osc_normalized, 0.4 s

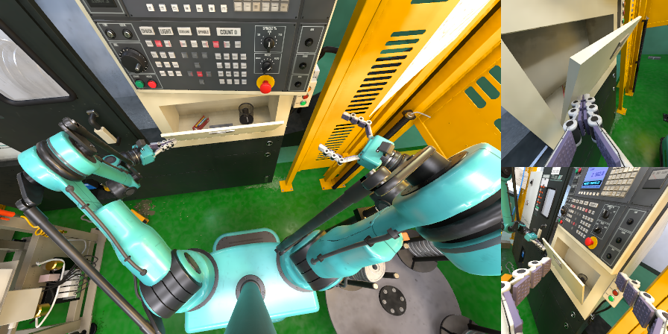R 373 -302 1224, 74 67 -7, 66 -71 22, 116. L 595 277 948, 56 -75 -35, -80 -60 0, 0. Camera 36 -8 1713, 45 -6 -89, -14 -99 0

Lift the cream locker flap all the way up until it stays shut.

[0.003, 0.000, -0.001, 0.000, 0.000, 0.000, -1.00, 0.321, -0.003, 0.114, -0.113, -0.091, 0.146, 1.00]
